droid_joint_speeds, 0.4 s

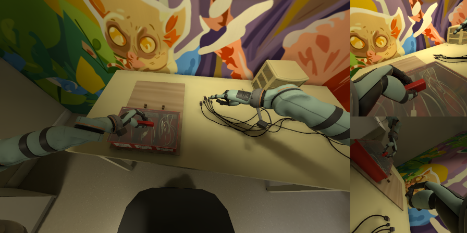R joints 41 76 -33 120 94 -33 -18, 510 -180 150, 39 25 -88, 34 85 39, 0, tips 27 65 79, 24 92 102, 5 34 54. L joints 37 73 -43 138 47 -55 104, 433 139 96, 3 -55 -84, -100 5 -6, 9, tips 14 -29 104, 18 -50 105, 4 -51 104. Torso joints 171. Base. Head 2 44. Camera 184 2 533, 55 2 -84, 3 -100 -1

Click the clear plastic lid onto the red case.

[-0.02, 0.01, 0.01, 0.02, -0.01, 0.01, 0.01, 1.00, 0.000, 0.000, 0.000, 0.000, 0.000, 0.000, 0.000, 0.000, 0.000, 0.01, 0.03, 0.04, 0.06, 0.03, -0.07, 0.08, 1.00, 0.000, 0.000, 0.000, 0.000, 0.000, 0.000, 0.000, 0.000, 0.000, 0.002, 0.000, 0.000, 0.000, 0.00, 0.00]
